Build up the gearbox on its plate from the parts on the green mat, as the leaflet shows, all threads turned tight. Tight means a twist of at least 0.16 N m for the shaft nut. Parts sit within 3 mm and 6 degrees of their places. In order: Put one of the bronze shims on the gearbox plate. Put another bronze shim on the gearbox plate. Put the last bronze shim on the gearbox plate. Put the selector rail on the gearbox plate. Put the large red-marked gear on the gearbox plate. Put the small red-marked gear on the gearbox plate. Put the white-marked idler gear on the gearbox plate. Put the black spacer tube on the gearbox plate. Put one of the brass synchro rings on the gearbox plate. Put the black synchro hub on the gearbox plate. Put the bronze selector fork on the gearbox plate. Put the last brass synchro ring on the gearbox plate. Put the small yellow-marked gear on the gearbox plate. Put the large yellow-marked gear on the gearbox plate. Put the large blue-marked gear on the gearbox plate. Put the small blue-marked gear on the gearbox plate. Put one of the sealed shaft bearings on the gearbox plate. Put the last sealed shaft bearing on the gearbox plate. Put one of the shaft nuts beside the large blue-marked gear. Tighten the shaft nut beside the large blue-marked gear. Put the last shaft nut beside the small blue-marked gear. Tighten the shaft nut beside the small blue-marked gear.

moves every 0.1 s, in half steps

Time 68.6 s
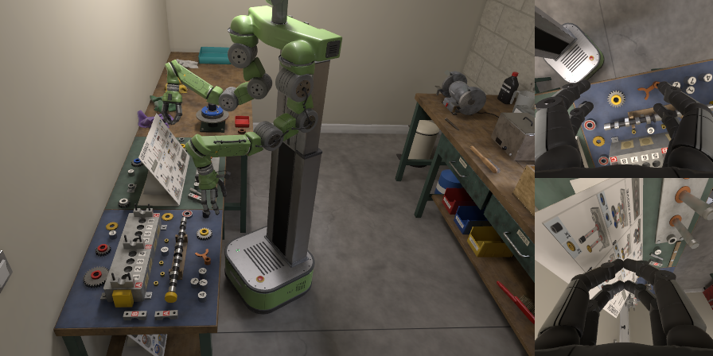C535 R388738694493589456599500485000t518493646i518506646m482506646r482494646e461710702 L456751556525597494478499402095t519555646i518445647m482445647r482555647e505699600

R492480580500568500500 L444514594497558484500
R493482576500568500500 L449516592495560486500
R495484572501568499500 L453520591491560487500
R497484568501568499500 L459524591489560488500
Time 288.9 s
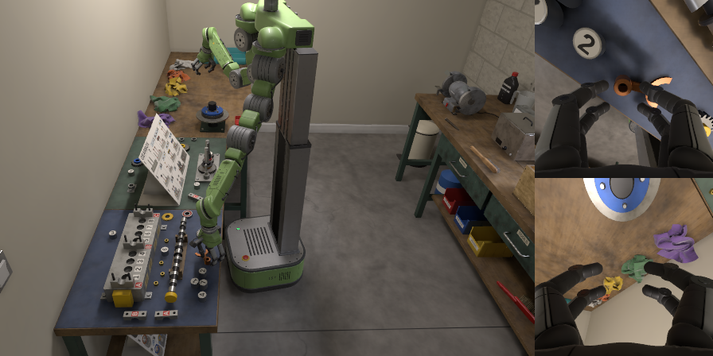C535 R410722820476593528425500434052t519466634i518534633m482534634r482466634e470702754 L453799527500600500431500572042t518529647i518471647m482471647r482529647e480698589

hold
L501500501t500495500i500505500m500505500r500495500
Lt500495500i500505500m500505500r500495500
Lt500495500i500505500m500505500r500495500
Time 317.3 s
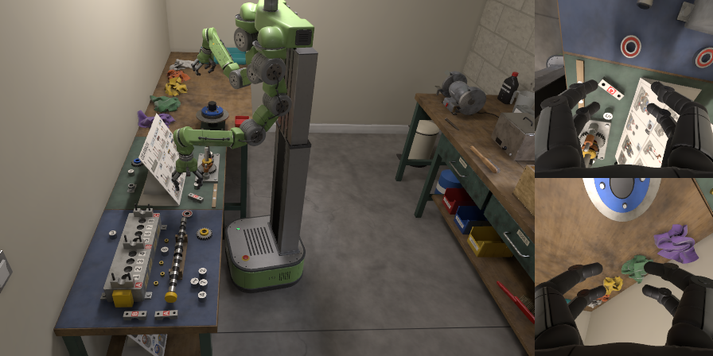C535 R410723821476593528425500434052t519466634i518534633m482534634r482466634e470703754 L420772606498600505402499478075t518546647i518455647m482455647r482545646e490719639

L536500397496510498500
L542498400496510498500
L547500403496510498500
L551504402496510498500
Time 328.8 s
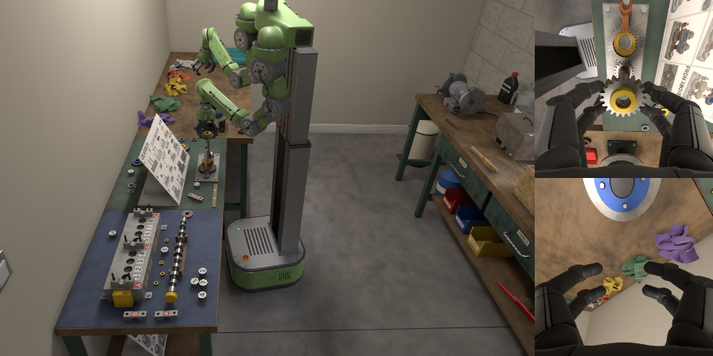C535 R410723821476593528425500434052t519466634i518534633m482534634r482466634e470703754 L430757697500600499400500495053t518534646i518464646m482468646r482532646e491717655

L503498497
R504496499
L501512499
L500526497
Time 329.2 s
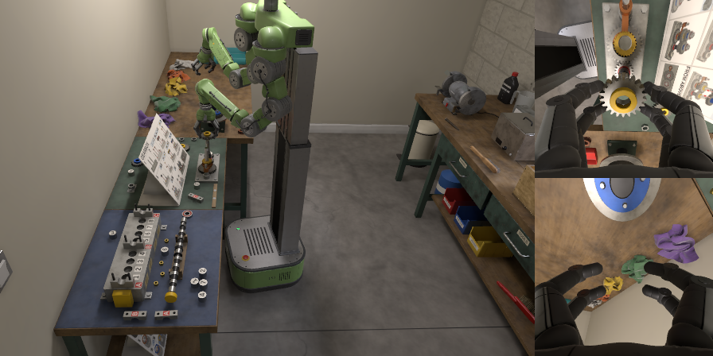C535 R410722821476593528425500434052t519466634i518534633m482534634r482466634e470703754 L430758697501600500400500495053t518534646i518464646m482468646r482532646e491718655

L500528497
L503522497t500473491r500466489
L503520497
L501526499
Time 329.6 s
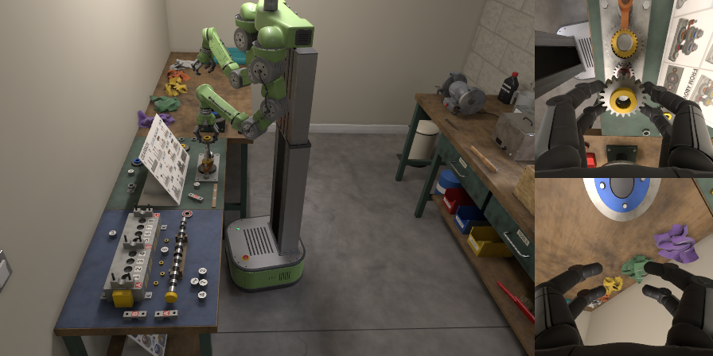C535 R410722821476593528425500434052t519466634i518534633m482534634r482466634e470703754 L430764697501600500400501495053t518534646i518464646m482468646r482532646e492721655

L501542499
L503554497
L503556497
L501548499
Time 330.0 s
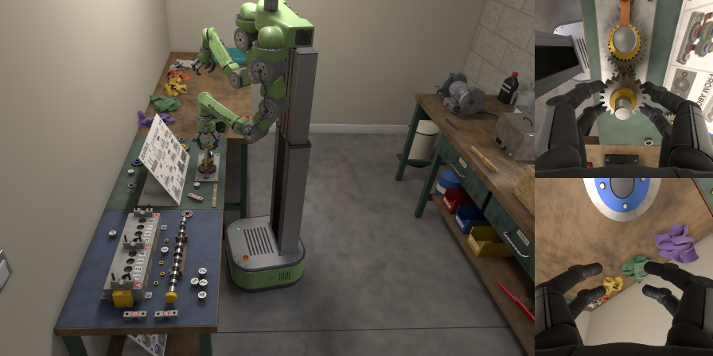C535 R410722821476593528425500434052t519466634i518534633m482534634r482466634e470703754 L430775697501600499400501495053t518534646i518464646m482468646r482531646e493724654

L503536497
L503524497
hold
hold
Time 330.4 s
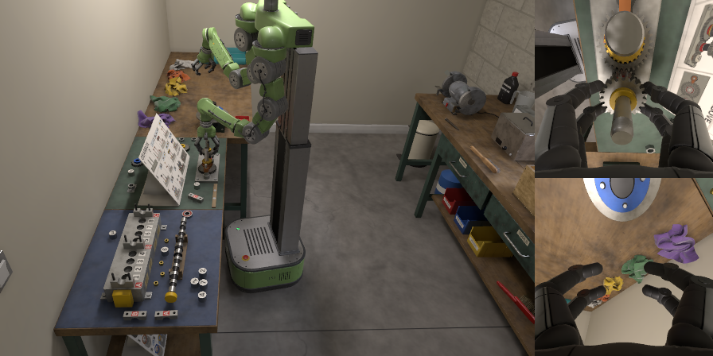C535 R410722821476593528425500434052t519466634i518534633m482534634r482466634e470703754 L430780697500600500400500494053t518534646i518464646m482468646r482531646e493725653

L503500497
hold
L501502499t500479495i500530492m500527492r500474493
Lt500493499i500511499m500510499r500491499
Lt500501500i500500501m500499500r500501500
L503502497t500501500i500499500m500499500r500501500
Lt500501500i500499500m500499500r500501500
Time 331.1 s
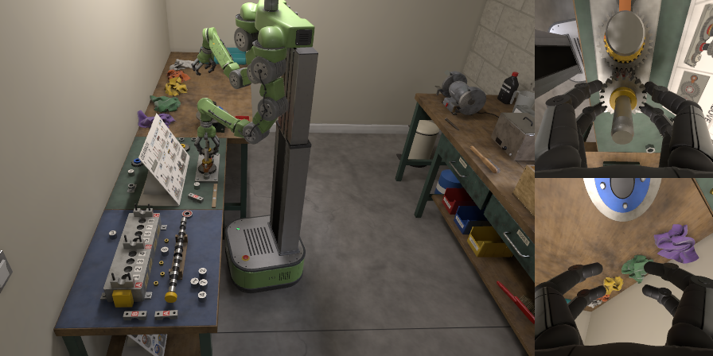C535 R410722821476593528425500434052t519466634i518534633m482534634r482466634e470703754 L430781697500600500400500494058t518536646i518462647m482465646r482534647e493725653

Lt500502500i500498500m500499500r500502500
Lt500504500i500496500m500495500r500506500
Lt500505500i500496500m500494500r500507500
Lt500502500i500498500m500494500r500506500
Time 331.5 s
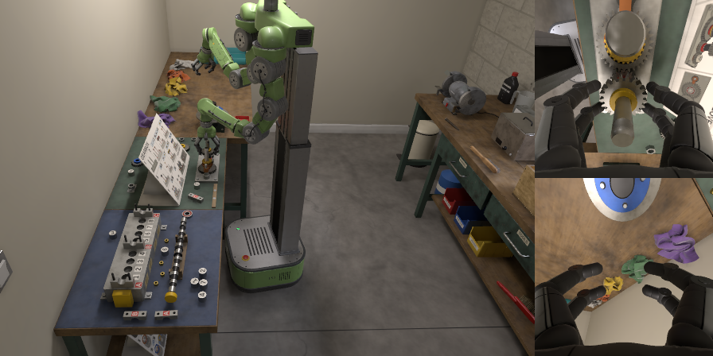C535 R410722821476593528425500434052t519466634i518534633m482534634r482466634e470703754 L430781697501600500400501494064t518539646i518459647m482462646r482538647e493725653

Li500501500m500497500r500502500
L503496500m500499500
L503486500m500501500
L501474499
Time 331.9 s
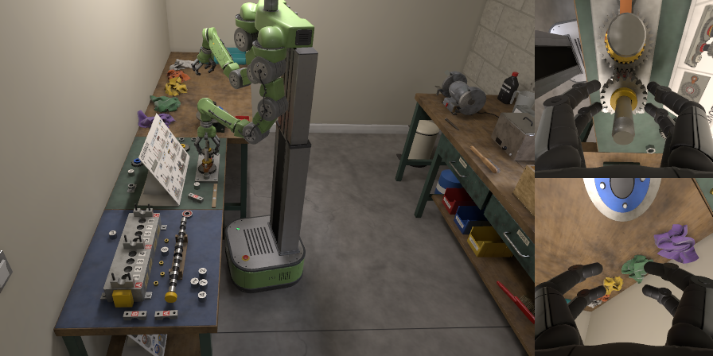C535 R410722821476593528425500434052t519466634i518534633m482534634r482466634e470703754 L430780697500600500400500495064t518540646i518460647m482459646r482540647e493725653

L501468499
L501466499
L503478497
hold
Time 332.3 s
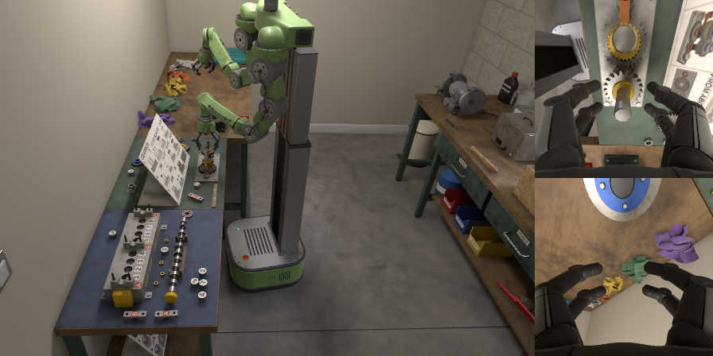C535 R410722821476593528425500434052t519466634i518534633m482534634r482466634e470703754 L430774697500600500400500495064t518540646i518460647m482460646r482540647e493724654

hold
hold
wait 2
L503502497
hold
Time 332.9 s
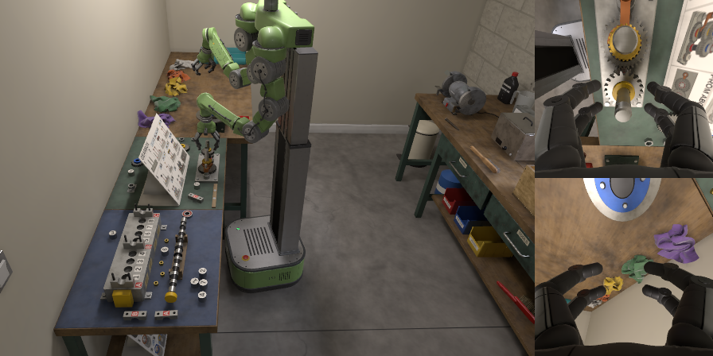C535 R410722821476593528425500434052t519466634i518534633m482534634r482466634e470703754 L430774696500600500400500495064t518540646i518460647m482460646r482540647e493724654

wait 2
Rt500498502i500502502m500502502r500498502
Rt500490508i500511508m500511508r500489508
Rt500477513i500525513m500525513r500475513
Rt500469511i500534511m500534511r500466511
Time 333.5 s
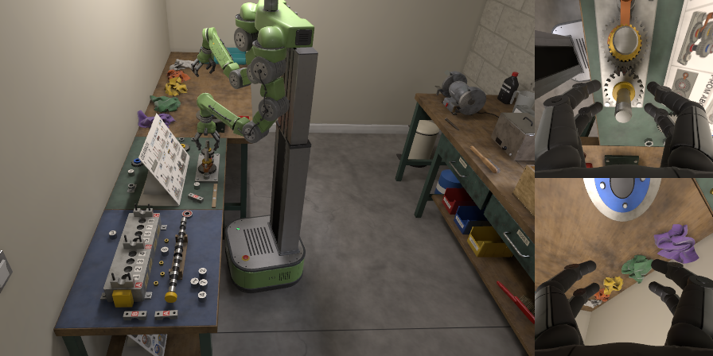C535 R410722821476593528425500434086t519449645i518551644m482552645r482448645e470703754 L430774696500600500400500495064t518540646i518460647m482460646r482540647e493724654

Rt500472505i500529505m500528505r500472505
Rt500482500m500516500r500484500
hold
hold
hold
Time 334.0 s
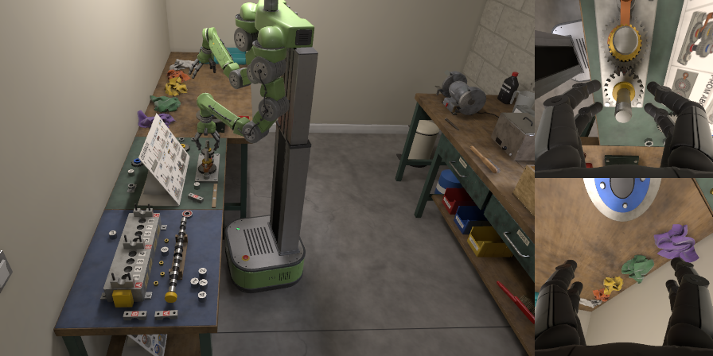C535 R410722821476593528425500434126t519426646i518574646m482574647r482426647e470703754 L430774696500600500400500495064t518540646i518460647m482460646r482540647e493724654

R488510484497502497500t500511500i500494500m500494500r500506500 L501474499
R473524468493504495500t500513500i500488500m500489500r500511500 L502446496
R458538451489506491500t500512500i500488500m500488500r500512500 L499420493500498500500
R448548439488508489500t500508500i500489500m500489500r500511500 L499404487500494500500
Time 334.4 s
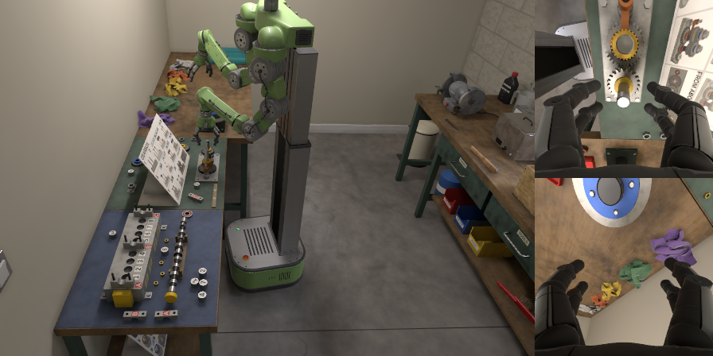C535 R405728815480595524423500436110t519438647i518564647m482564647r482436647e468703754 L430764696500600500400500494064t518540646i518460647m482460646r482540647e492721654

R445552431486508488500t500506500i500496500m500496500r500504500 L493396474497484500500e490434501
R448554428485508489500i500496500m500496500r500504500 L488400457496474498500e494414497
R451554423486508491500t500496500i500497500m500497500r500503500 L482420433496462498500e499420487
R457554420488510492500t500501501i500487501m500487501r500513501 L477448410496452498500e504438483
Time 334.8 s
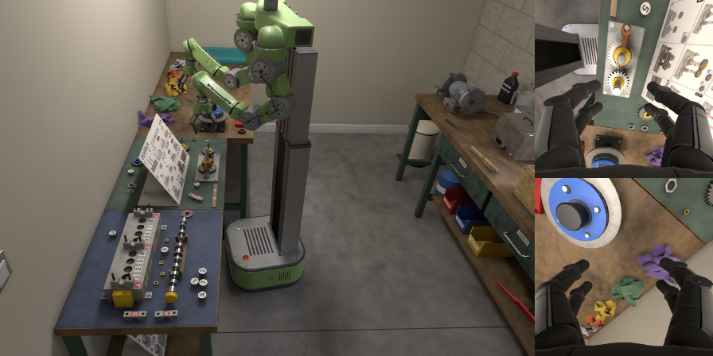C535 R393740800490598515419501441099t519443647i518558647m482558647r482442647e461705753 L427744687501600498403500475064t518540646i518460647m482460646r482540647e491706653

R466554418489508494500t500501500i500498500m500498500r500502500 L477476397494446497500e501464483
R473554414487508495500t500505500i500494500m500494500r500506500 L477498391494444497500e498486483
R480554413489506497500t500501499i500504499m500504499r500496499e496512493 L480514389496446498500e498502483
R487554412492504497500e504518480 L483520389496450498500e499502484
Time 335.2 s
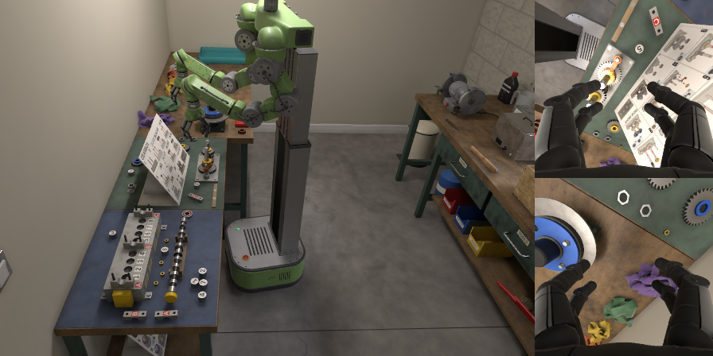C535 R386752781496600508416501446091t519445647i518552647m482551647r482448647e459708750 L422742664504600497421501439064t518540646i518460647m482460646r482540647e491702649

R499554409493502495500e505512487 L488522389496452498500e497504484
R503552408493502498500 L493522388497454500500e497502484
R506554408494500500500e511512488 L497516387497458503500e497502484
R510556410496500498500m500501500 L503512387499460501500
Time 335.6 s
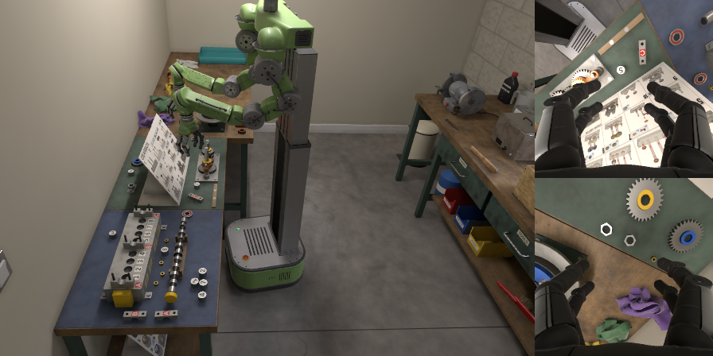C535 R385764762499600504415501447095t519444646i518555646m482555646r482445646e461711746 L419747640506600497446501416064t518540646i518460647m482460646r482540647e491702646

R511554411496498498500 L507506386499462501500
R513558413 L510502386498462504500
R512562418496498501500 L515498386498462504500
R514564426494498500500 L521494389500462506500
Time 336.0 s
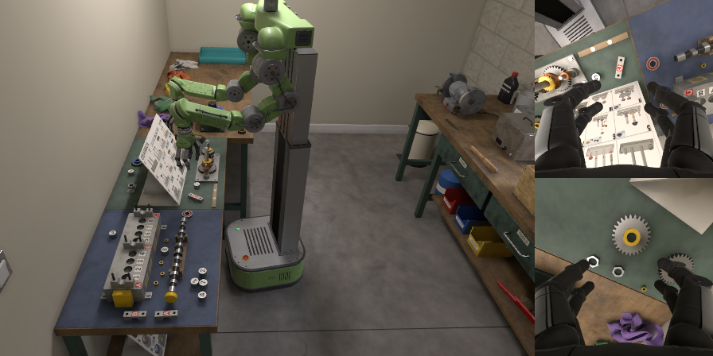C535 R387777743500600502416501446095t519444646i518555646m482555647r482445646e464716742 L421747616505600499472501404064t518540646i518460647m482460646r482540647e489703641

R512558448 L528490391498464507500
R509546471 L535486393498462507500
R503526489499498501500 L540480396498460510500
L546478399497458511500
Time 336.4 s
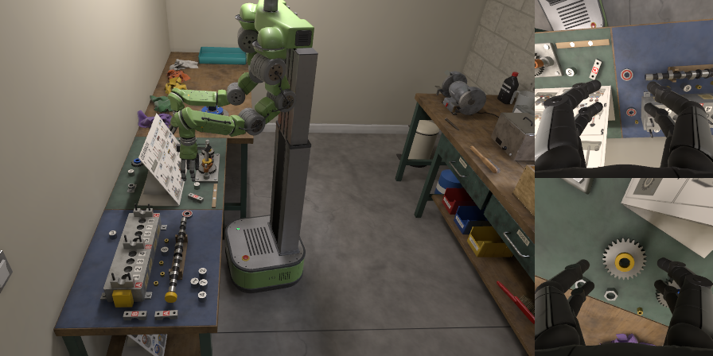C535 R389787735501600500416501446095t519444646i518555646m482555647r482445646e465719741 L427745592499600501501501400064t518540646i518460647m482460646r482540647e488704635

L553474403497454511500
L561470410495452513500
L568468414494448514500
L573466420492446512500
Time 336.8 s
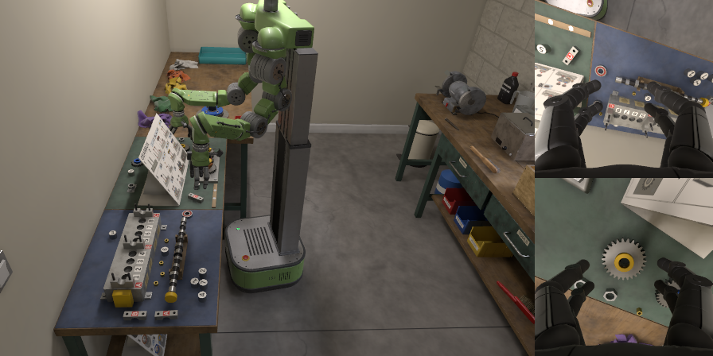C535 R389787735501600500416500445095t519444646i518555646m482555647r482445646e465719741 L439739572489599496536500407064t518540646i518460647m482460646r482540647e491705630

L579464429491444514500
L581462435488440514500
L582462439487440512500e519504497
L583462443487440509500
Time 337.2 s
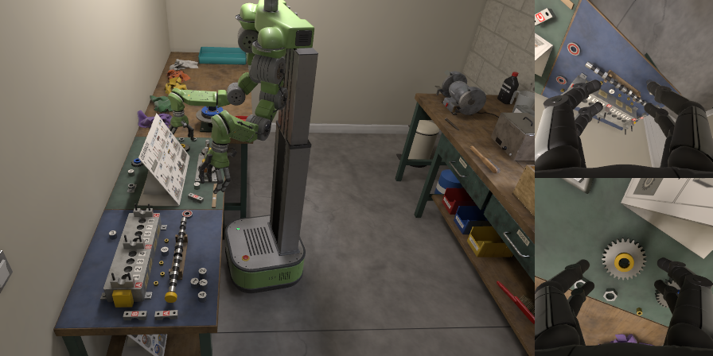C535 R389787735500600500416500445095t519444646i518555646m482555647r482445646e465719741 L456731556483597483572500431064t518540646i518460647m482460646r482540647e495706628

L585462450485440508500
L581464456484442506500
L568468465486452505500
L552476474489464502500
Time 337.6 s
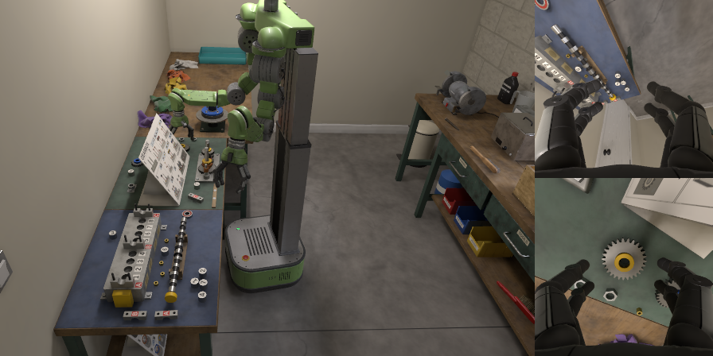C535 R389787735500600500416500445095t519444646i518555646m482555647r482445646e465719741 L473723546488594467594500466064t518540646i518460647m482460646r482540647e498708627

L529486487493480501500
hold
hold
hold
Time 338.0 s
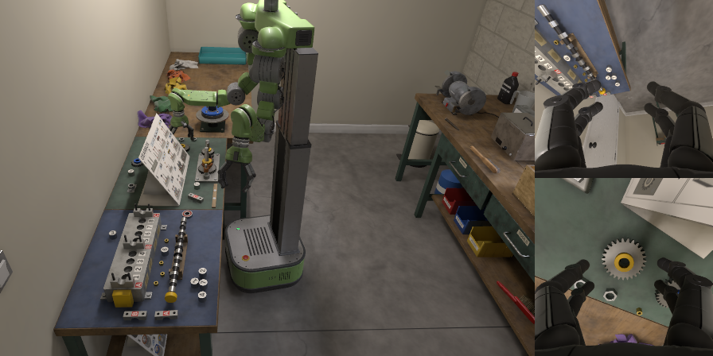C535 R389787735501600500416500445095t519444646i518555646m482555647r482445646e465719741 L476722544491592463597500475064t518540646i518460647m482460646r482540647e499708627

L503500503
hold
L503500503
R500498503 L503500506
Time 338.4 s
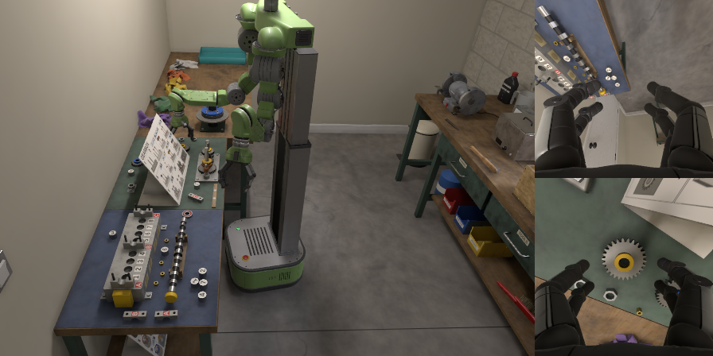C535 R389787735500600500416500445095t519444646i518555646m482555647r482445646e465719741 L477722544491592463597500474064t518540646i518460647m482460646r482540647e499708627

hold
hold
hold
R504516499500506500500
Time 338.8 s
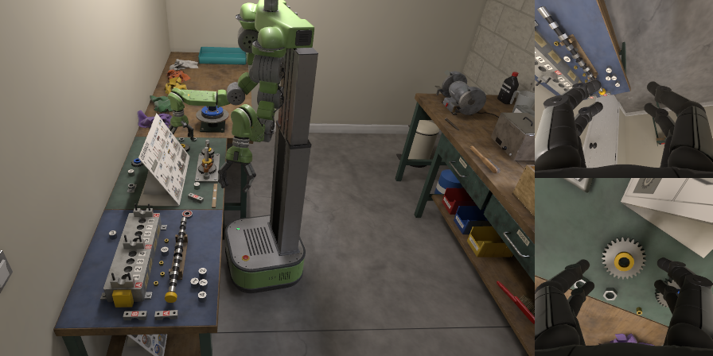C535 R388788735500600500416500446095t519444646i518555646m482555647r482445646e465719741 L477722544491592463597500474064t518540646i518460647m482460646r482540647e499709628

R504534496500510500500
R504546496500512500500
R504548496499510501500 L501498501
R504540499500506503500
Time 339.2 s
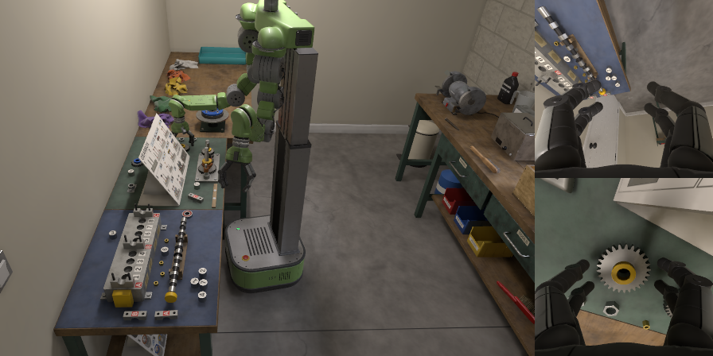C535 R389797734501600500412500452095t519444646i518555646m482555647r482445646e464721741 L477722544491593463597500474064t518540646i518460647m482460646r482540647e499709628

R503528500
R501514501
hold
hold
hold
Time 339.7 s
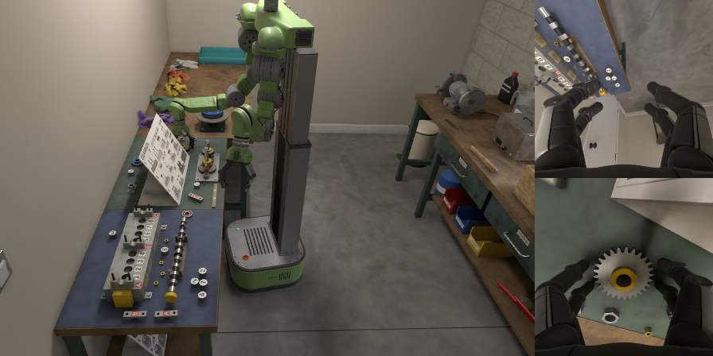C535 R389800734500600500412500453095t519444646i518555646m482555647r482445646e464722741 L477722544491593463597500474064t518540646i518460647m482460646r482540647e499708628

Rt500504500i500497500m500497500r500503500
Rt500509500i500491500m500491500r500509500
Rt500512500i500488500m500488500r500512500
Rt500510500i500488500m500488500r500512500
Ri500488500m500488500r500512500
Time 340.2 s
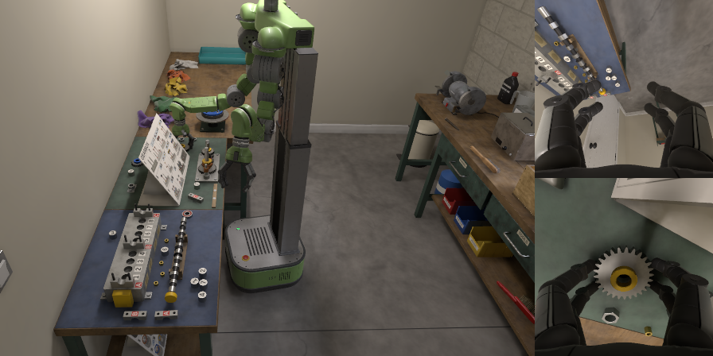C535 R389800734500600500412500453075t519455646i518546646m482546647r482454646e464722741 L477722544491593463597500474064t518540646i518460647m482460646r482540647e499708628

Rt500496500i500494500m500494500r500507500
Rt500507500i500480498m500479498r500522498
Rt500518498i500467493m500465493r500536493
Rt500523497i500461490m500460490r500541490
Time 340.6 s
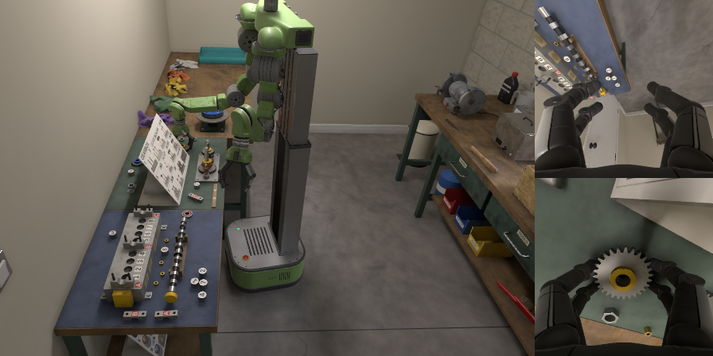C535 R389800734500600500412500453070t519456647i518541646m482543647r482454646e464722741 L477722544491593463597500474064t518540646i518460647m482460646r482540647e499708628

Ri500463491r500542490
Ri500464491m500463491
Ri500465491
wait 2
R501498501
R501496501
R501492501
R501486501e503508500 Le500498500
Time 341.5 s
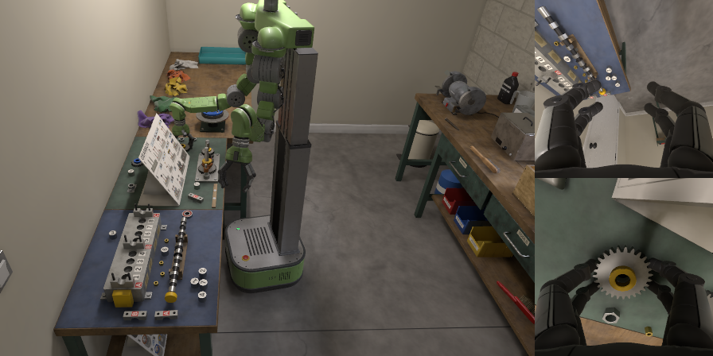C535 R389800734500600500412500453069t519456647i518541646m482543646r482454646e465722741 L477722544491593463597500474064t518540646i518460647m482460646r482540647e499709628

R500480500e501506501
R500482500e500500500
Re497498500
R501492501
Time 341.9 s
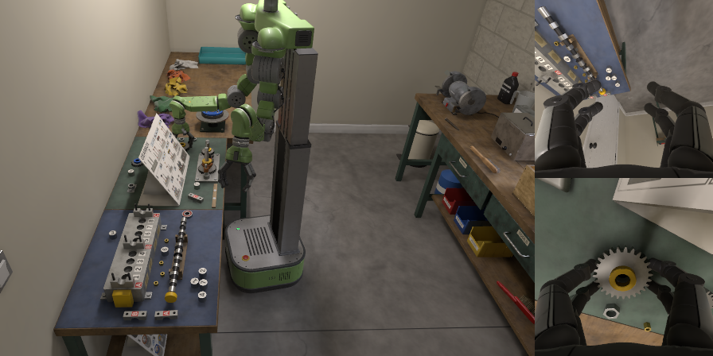C535 R389798734500600500412500453069t519456647i518541646m482543646r482454646e465723741 L477722544491592463597500474064t518540646i518460647m482460646r482540647e499708628

hold
hold
R507488507497496497500
R512478513493492495500
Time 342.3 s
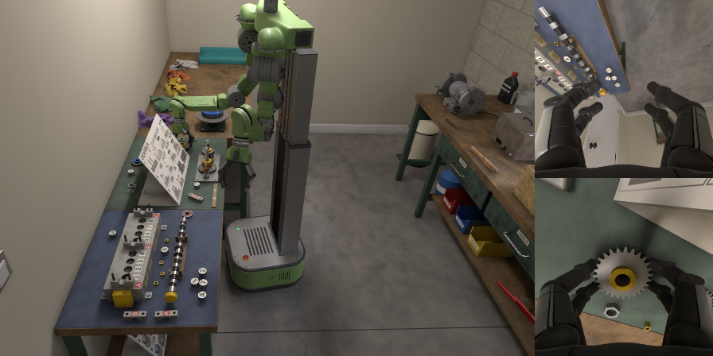C535 R390797734501600499412500452069t519456647i518541646m482543646r482454646e465723741 L477722544491593463597500474064t518540646i518460647m482460646r482540647e499708628

R519466521489484494500
R526454525486476491500
R531436528482468486500
R536422524481460482500
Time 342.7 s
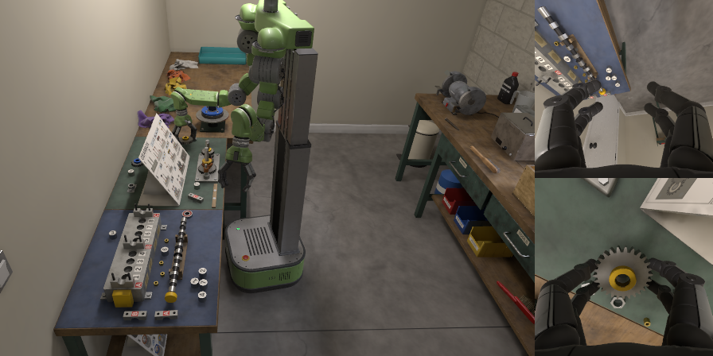C535 R395788739508599490422500438069t519456647i518541646m482543646r482454646e467720743 L477722544491592463597500474064t518540646i518460647m482460646r482540647e499708628

R534408507483456481500
R529402484485454481500
R523408454491460487500
R519418429497472494500
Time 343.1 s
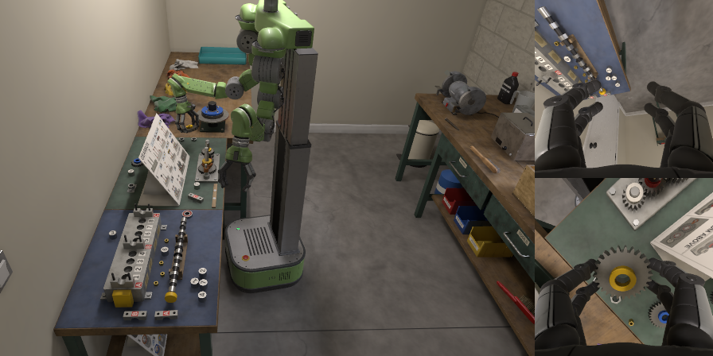C535 R401768736523596484445500416069t519456647i518541646m482543646r482454646e464711743 L476722544491592463597500474064t518540646i518460647m482460646r482540647e499708628

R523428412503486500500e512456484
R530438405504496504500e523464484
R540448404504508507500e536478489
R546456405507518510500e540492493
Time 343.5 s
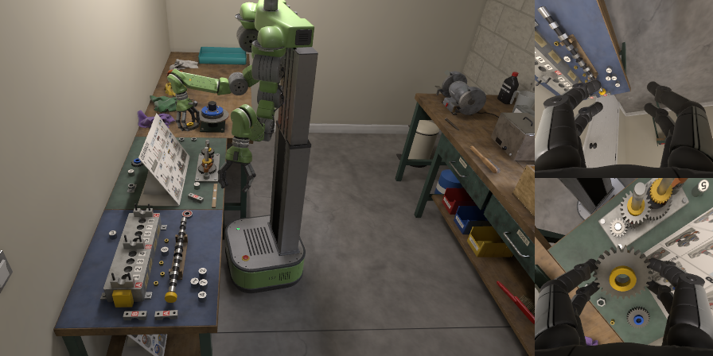C535 R407756716521597488448501414069t519456647i518541646m482543646r482454646e469704740 L477722544491593463597500474064t518540646i518460647m482460646r482540647e499708628

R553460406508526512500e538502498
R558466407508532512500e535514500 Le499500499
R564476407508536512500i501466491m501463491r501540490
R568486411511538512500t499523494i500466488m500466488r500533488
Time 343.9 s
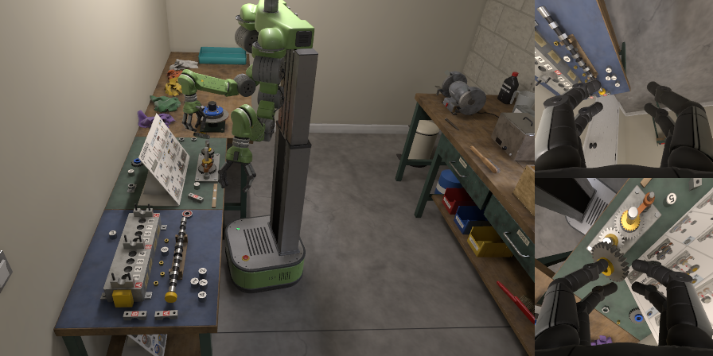C535 R418749696509599492431501428023t519474644i518513640m482513640r482488640e476707739 L477722544491593463597500474064t518540646i518460647m482460646r482540647e499708628

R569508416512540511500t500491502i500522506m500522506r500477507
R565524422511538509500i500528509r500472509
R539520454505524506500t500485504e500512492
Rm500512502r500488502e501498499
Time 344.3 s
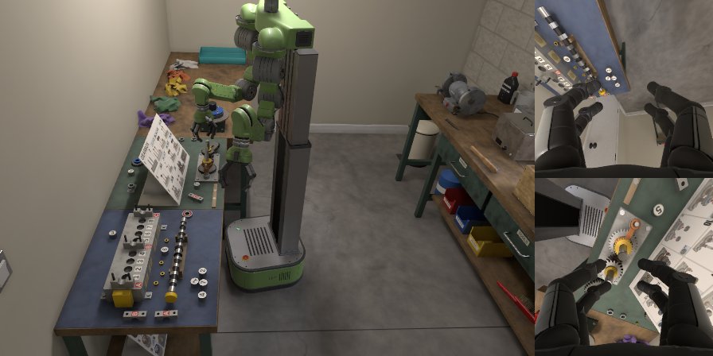C535 R430751680501600499415500447048t519467646i518531646m482531646r482470646e477711737 L477722544491593463597500474064t518540646i518460647m482460646r482540647e499708628

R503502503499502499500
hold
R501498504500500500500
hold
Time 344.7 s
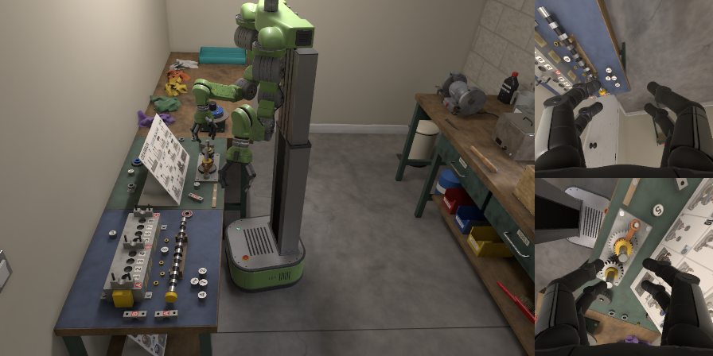C535 R430751680501600499415500448053t519465647i518534647m482535647r482466647e477711738 L477722544491592463597500474064t518540646i518460647m482460646r482540647e499708628

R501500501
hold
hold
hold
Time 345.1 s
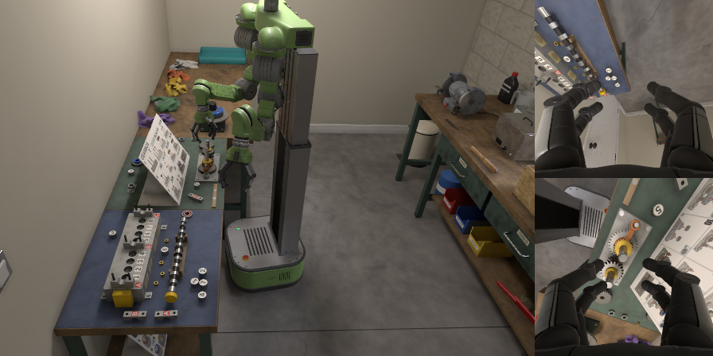C535 R430752680501600499415500448053t519465647i518534647m482535647r482466647e477711738 L477722544491593463597500474064t518540646i518460647m482460646r482540647e499708628

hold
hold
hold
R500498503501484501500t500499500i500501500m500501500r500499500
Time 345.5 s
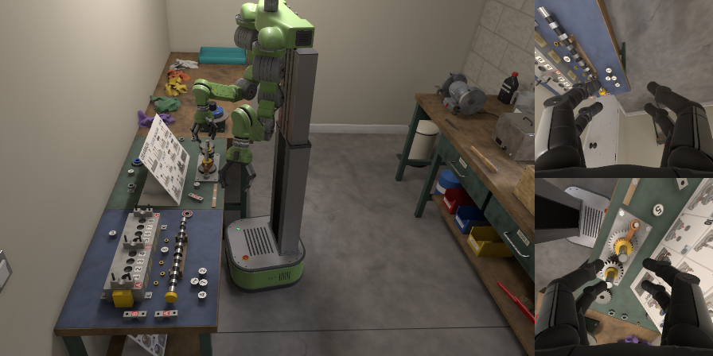C535 R430751680501600499415500448053t519465647i518534647m482535647r482466647e477711738 L477722544491593463597500474064t518540646i518460647m482460646r482540647e499708628

R498498504501466501500t500494500i500507500m500507500r500493500
R497498506503452503500t500488500i500512500m500512500r500488500
R493498507504440504500t500484500i500517500m500517500r500483500
R491498508503434506500t500482500i500518500m500518500r500482500
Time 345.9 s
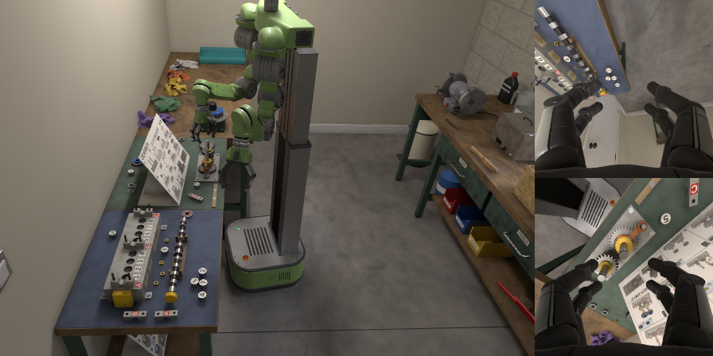C535 R429751681499600501437500422075t519454647i518545647m482545647r482455647e477709738 L477722544491593463597500474064t518540646i518460647m482460646r482540647e499708628

R492498510503434506500i500514500m500514500r500486500
R492498510503432506500
R491498511503432506500
R489498512500432506500e511488515
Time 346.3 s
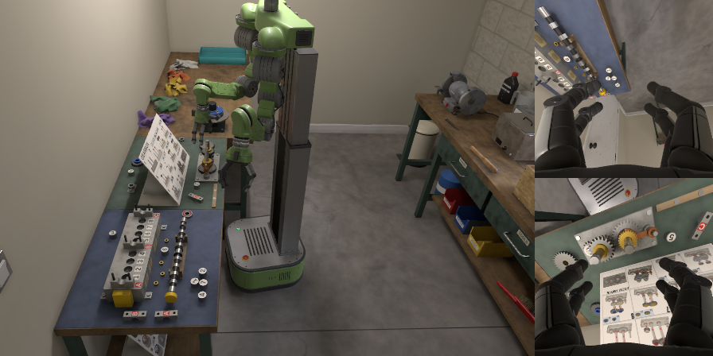C535 R426751683494600501483500401100t519442647i518558647m482558647r482442647e478707739 L477722544491593463597500474064t518540646i518460647m482460646r482540647e499708628

R489498512500434506500
R488498514498434507500
R487498515498432507500
R485498516498432507500
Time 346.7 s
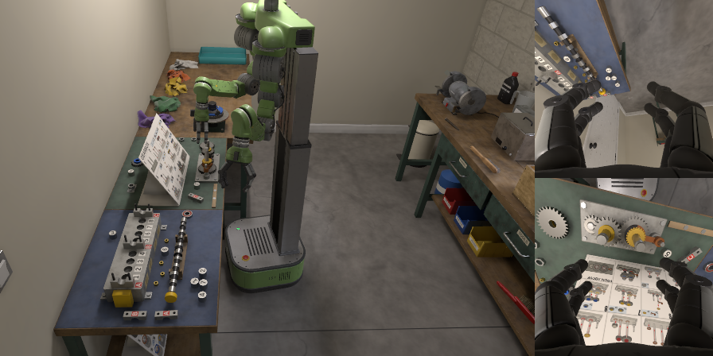C535 R423751685490599496533500406101t519442647i518558647m482559647r482441647e481705742 L477722544491593463597500474064t518540646i518460647m482460646r482540647e499707628

R484498518497432506500
R482498519497434506500
R481498520497434506500
R480498523496432504500
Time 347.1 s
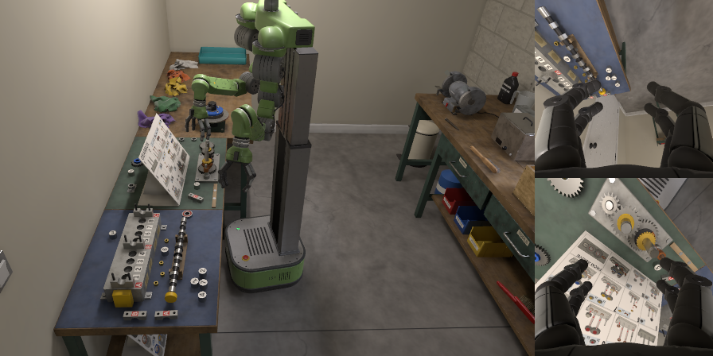C535 R419750688490599489575500433101t519442647i518558647m482559647r482441647e483704744 L477722544491593463597500474064t518540646i518460647m482460646r482540647e499707628

R479500524494432503500
R478500526493432504500e497504494
R476498527493434504500e489508491
R473500530494434503500
